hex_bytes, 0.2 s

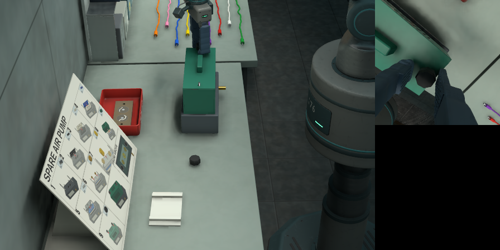R 9 969 1698, 0 100 0, -35 0 94, 41. Camera 1146, -1 60 80, 100 2 0

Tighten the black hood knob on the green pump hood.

8637EE7F98007FD26F8BC
